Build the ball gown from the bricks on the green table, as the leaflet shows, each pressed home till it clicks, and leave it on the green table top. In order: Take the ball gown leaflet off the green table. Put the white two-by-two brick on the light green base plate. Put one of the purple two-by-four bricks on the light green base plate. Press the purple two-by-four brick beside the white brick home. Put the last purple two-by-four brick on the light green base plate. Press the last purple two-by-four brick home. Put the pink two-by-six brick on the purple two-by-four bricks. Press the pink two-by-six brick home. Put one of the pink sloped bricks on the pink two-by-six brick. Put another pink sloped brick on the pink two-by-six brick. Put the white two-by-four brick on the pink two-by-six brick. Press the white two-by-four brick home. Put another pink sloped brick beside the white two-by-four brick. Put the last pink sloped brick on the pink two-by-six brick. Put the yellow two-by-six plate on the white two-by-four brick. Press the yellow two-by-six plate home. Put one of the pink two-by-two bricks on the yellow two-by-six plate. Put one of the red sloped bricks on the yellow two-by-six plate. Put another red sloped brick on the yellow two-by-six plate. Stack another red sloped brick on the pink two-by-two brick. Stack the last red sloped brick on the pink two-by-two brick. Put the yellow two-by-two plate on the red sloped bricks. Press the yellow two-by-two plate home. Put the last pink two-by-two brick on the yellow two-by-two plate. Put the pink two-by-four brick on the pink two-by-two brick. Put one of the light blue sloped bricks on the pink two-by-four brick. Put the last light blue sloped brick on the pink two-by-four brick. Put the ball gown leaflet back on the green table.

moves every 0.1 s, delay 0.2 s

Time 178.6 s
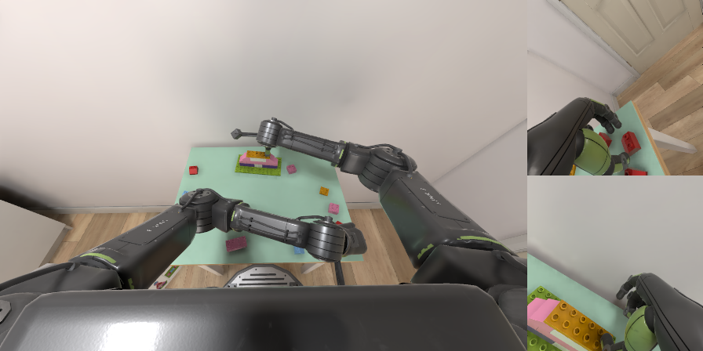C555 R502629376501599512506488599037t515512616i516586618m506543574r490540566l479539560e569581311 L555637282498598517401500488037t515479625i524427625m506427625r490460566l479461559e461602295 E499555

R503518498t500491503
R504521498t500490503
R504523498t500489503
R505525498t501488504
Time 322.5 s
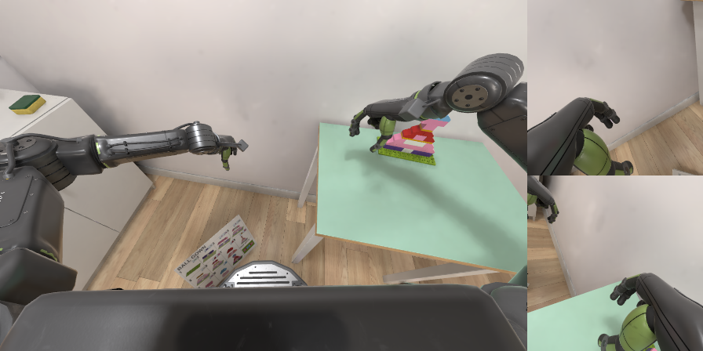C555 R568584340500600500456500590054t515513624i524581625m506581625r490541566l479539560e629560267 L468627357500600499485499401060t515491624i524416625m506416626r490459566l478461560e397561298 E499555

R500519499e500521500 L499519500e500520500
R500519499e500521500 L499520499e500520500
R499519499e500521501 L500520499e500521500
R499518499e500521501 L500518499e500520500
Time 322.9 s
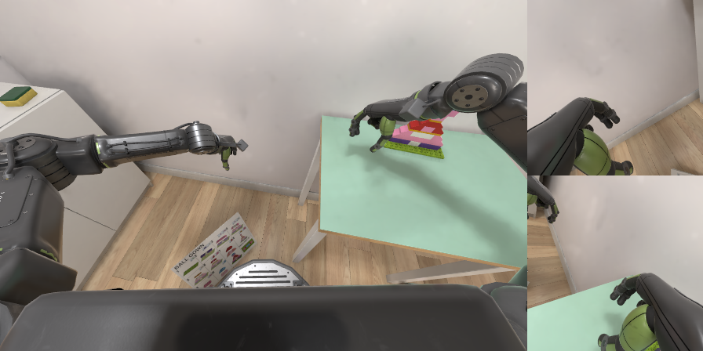C555 R568584340500600500456500590054t515513624i524581625m506581625r490541566l479539560e629561267 L468627357500600499486499401060t515491624i524416625m506416626r490459566l478461560e397562298 E499555

R499514499e499520502 L500514499e500518500
R499508500e499514502 L499508499e499512500
Re500507501 L499503500
R500500499 L499500500
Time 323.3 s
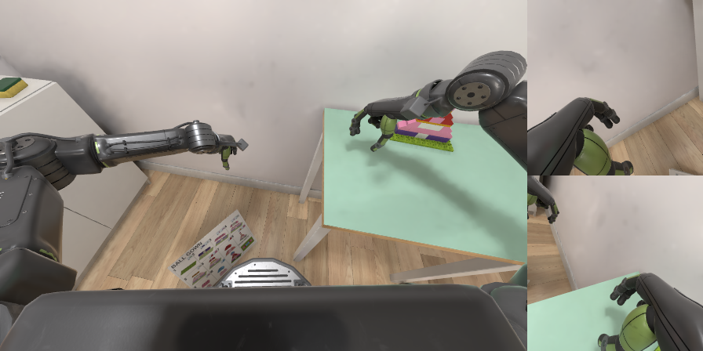C555 R568583340500600500456500590054t515513624i524581625m506581625r490541566l479539560e629561267 L468626357500600500485500401060t515491624i524416625m506416626r490459566l478461560e397561298 E499555

hold
hold
hold
E498498
E481486
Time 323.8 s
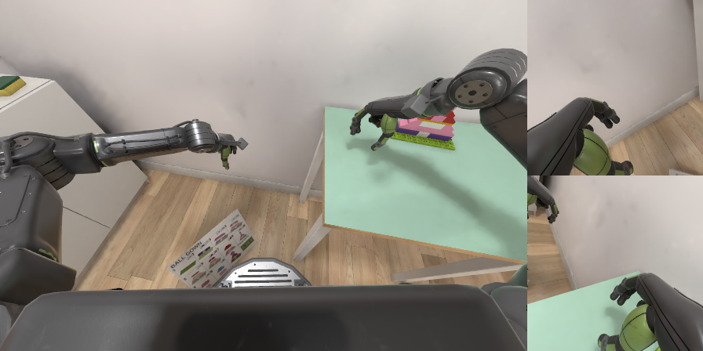C555 R568583340500600500456500590054t515513624i524581625m506581625r490541566l479539560e629561267 L468626357500600500486500401060t515491624i524416625m506416626r490459566l478461560e397562298 E499555

E454465
E429446
E421439
E434449
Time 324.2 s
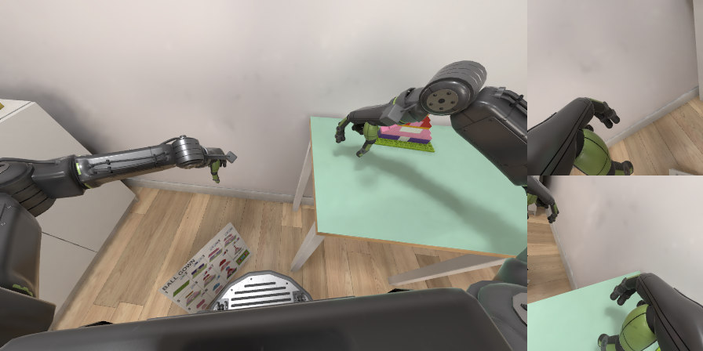C548 R551585347500600500442500582054t515513624i524581625m506581625r490541566l479539560e622563285 L449628349500600499501499400060t515491624i524416625m506416626r490459566l478461560e388564279 E490548

hold
hold
hold
hold
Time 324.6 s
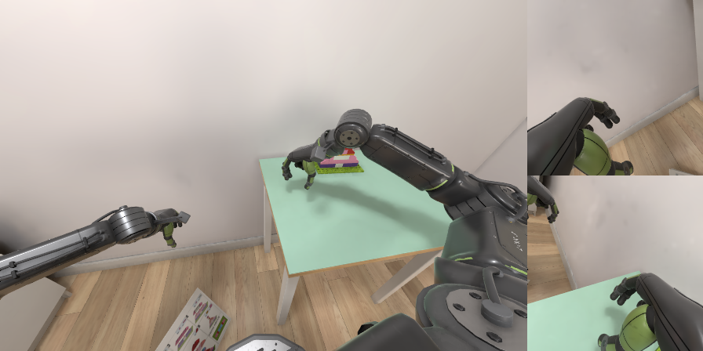C538 R524589353500600500426500567054t515513624i524581625m506581625r490541566l479539560e607567309 L424631333500600500523499403060t515491624i524416625m506416626r490459566l478461560e380567251 E477538

hold
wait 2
L495507492498496499500
L489517484496492499500
L483527475494488498500
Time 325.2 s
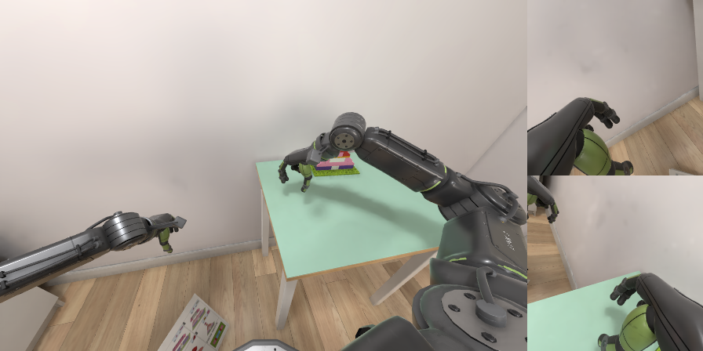C538 R523589354500600500425500566054t515513624i524581625m506581625r490541566l479539560e606567309 L423632332500600499524499403060t515491624i524416625m506416626r490459566l478461560e380568250 E477538

L479534469492485497500
L476539466491484496500
L475541465491483495500e494512481
L474541464491482495500e495510482
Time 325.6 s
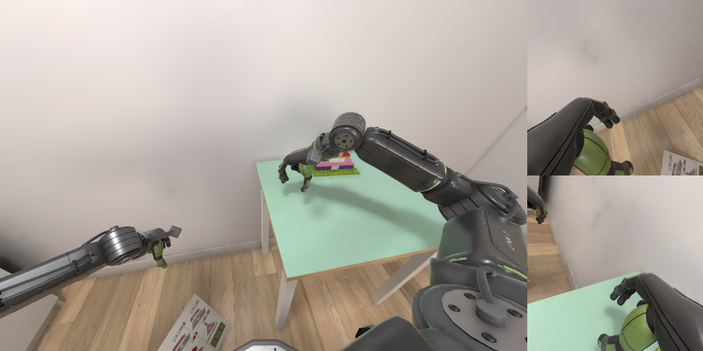C538 R523589354500600500425500566054t515513624i524581625m506581625r490541566l479539560e606567309 L416645320505599489542488410060t515491624i524416625m506416626r490459566l478461560e378574243 E477538

L474541463491482494500
L475540464492482493500
L475541464492482493500
L477543466493484493500
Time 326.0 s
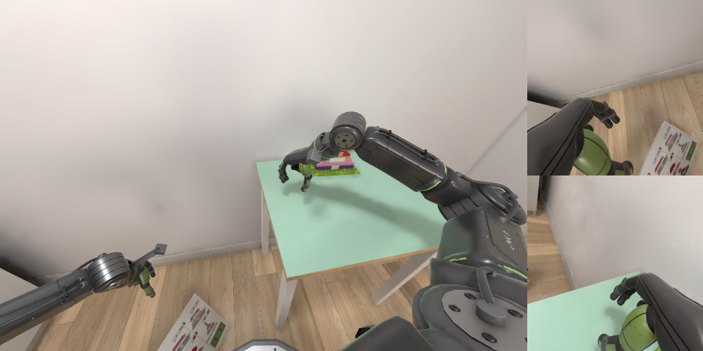C538 R523588354500600500425500566054t515513624i524581625m506581625r490541566l479539560e606567309 L405663304519596479563472428060t515491624i524416625m506416626r490459566l478461560e376579234 E477538

L479546468495485494500
L484550472496487494500e505517494
L488553475496489495500e509520500
L493555480497491496500e513526504
